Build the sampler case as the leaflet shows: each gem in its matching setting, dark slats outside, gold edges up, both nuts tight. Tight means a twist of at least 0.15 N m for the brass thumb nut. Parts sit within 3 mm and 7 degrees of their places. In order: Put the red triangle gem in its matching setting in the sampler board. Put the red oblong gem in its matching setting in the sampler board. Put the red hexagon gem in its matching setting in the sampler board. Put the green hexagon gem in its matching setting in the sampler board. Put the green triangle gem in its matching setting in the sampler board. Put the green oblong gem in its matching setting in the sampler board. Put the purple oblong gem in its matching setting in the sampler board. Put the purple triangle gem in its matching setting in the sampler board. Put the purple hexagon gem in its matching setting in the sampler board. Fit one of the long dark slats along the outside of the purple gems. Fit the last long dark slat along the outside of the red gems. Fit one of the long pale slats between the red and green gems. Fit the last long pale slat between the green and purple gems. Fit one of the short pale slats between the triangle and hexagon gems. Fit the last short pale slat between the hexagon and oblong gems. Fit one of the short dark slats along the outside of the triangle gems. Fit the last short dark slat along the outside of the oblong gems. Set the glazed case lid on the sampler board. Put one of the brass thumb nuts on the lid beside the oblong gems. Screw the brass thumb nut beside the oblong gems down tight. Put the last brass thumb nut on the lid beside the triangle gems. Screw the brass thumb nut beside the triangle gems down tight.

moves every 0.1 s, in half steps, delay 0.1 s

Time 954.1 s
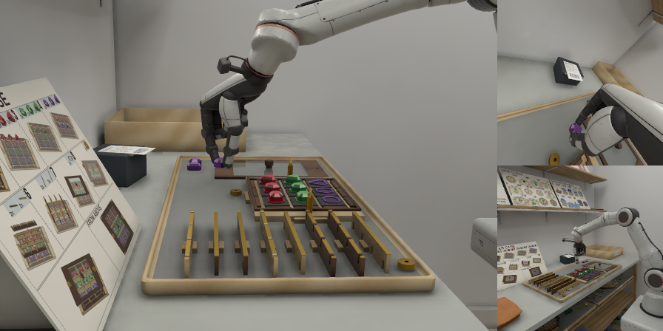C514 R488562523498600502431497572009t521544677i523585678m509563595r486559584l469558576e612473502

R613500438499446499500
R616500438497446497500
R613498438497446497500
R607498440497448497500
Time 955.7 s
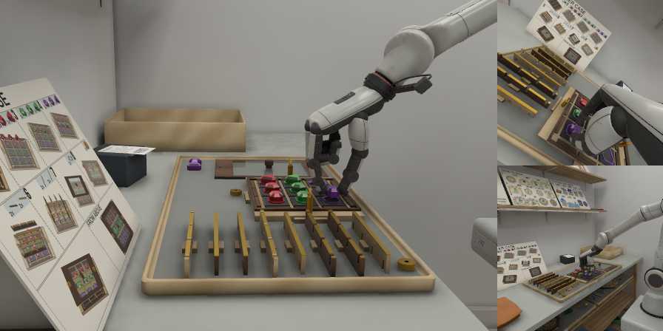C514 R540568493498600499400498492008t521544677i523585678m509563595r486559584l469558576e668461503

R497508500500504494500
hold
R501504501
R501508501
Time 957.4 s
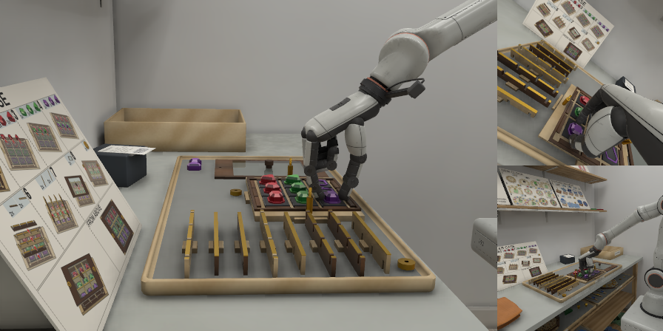C514 R540571493501600500400501494014t521540677i522588678m509562595r486559584l469558576e664461503

Rm500500503r500500505l501498505
Rt500499500i499504500m499500503r499501504l501499505
Ri499504500m499500503r499500503
Ri499504500m500500503r500500503l500500502
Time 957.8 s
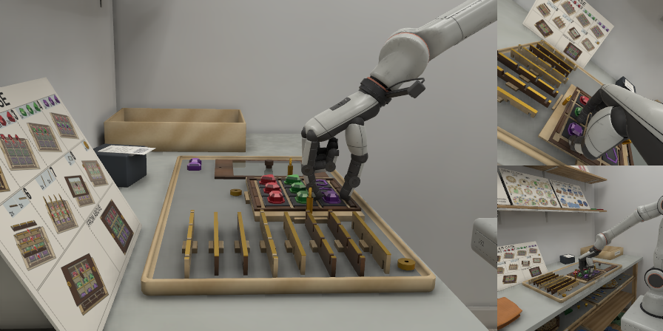C514 R540571493501600499400501494018t521538677i522593678m509562599r486559590l470556583e665461503

R501494501i499505500m500500503r500499502l500500501
R501482501i499505501m500500503
R499470501i499502501m500500503r500499501l501500501
R496462504i500498500m500500503r500499501
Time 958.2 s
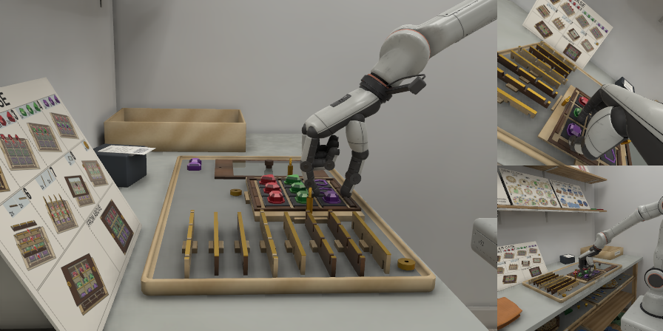C514 R540569493501600499400501494022t521537677i521598678m509562603r486558593l469556584e666461503

R486470517500504500500
R466486534500508500500
R446498554500510500500
R428500572500514500500
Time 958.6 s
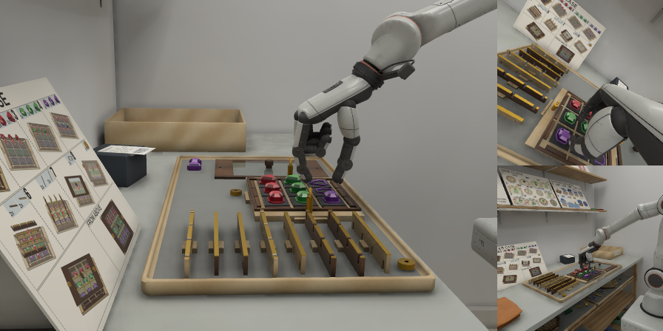C514 R535564498501600499400501498021t521537677i521596678m509562605r486558593l470556585e664461502

R418498582501516501500
R414500586503516503500
R417500586501516504500
R415498588501518504500
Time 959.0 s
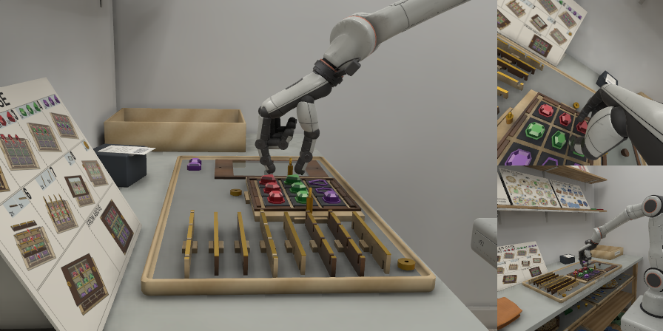C514 R517564515502600499400502509021t521537677i521596678m509562605r486558594l470556585e647461504

R415498588503518503500
R415498585503518503500
R415498585503518506500
R414498586503516506500
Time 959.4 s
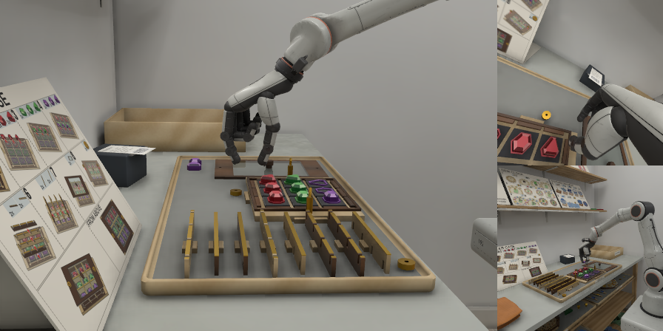C514 R498564534501600498403502523021t521537677i521596678m509562605r486558594l470556585e628465509

R415498585504516504500
R415496585504518504500
R418500582503518506500
R425510575503516506500
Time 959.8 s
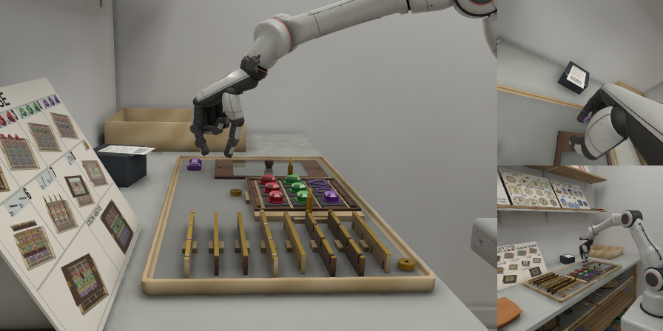C514 R479564553500600499406501534021t521537677i521596678m509562605r486558594l470556585e610475517

R439516561504512504500
R458516542504508504500
R479510521
R493502507503502503500
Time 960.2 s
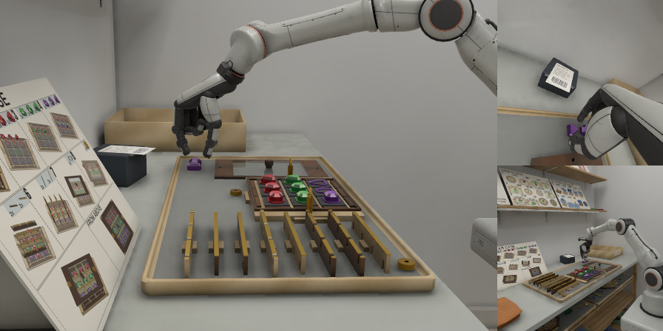C514 R467568565500600500409500542021t521537677i521596678m509562605r486558594l470556585e597487523

hold
hold
hold
hold
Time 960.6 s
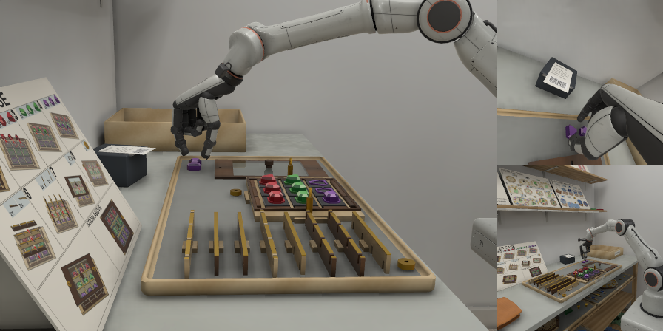C514 R466568566499600501409499542021t521537677i521596678m509562605r486558594l470556585e597488523

hold
R501496499
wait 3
R503508497t500499500i500501500
R506516497499498501500
R506518497
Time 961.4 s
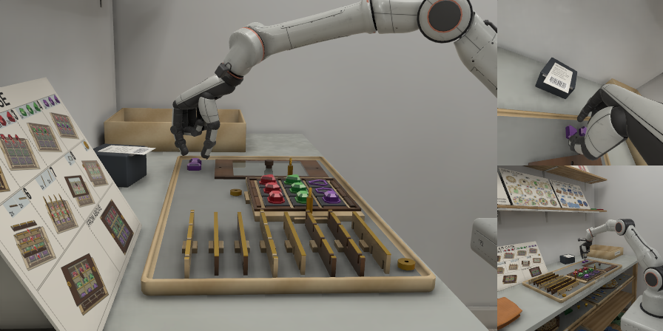C514 R466568565499600501409498542021t521537677i521596678m509562605r486558594l470556585e597488523

R503512500
R501514499
R501520499
R503520500
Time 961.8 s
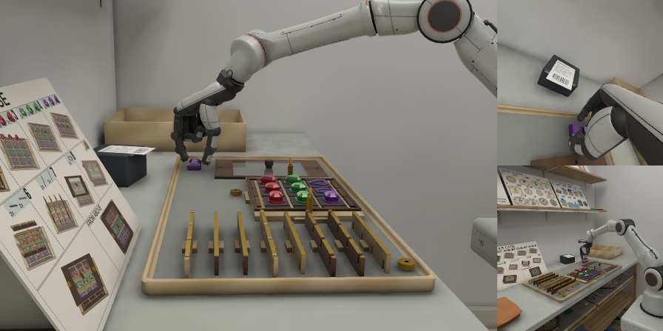C514 R467572565498600500409498541022t521536677i522597678m509562605r486558594l470556585e597488523

R503512500
hold
hold
Rt501506500i500495500
hold
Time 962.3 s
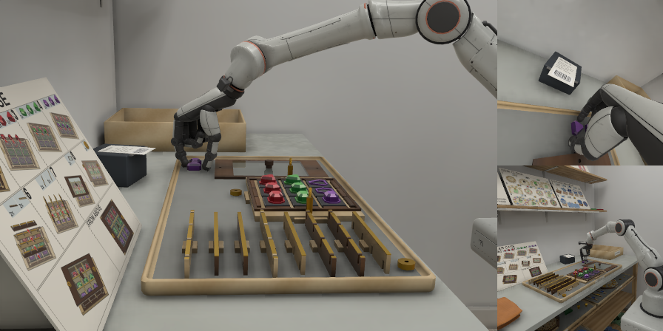C514 R467575565498600500409498541022t521536677i522597678m509562605r486557594l470556585e596488523

Rt501506500i500495500
Rt500506500i500495500
Rt500506499i500495500
Rt500507499i500495500
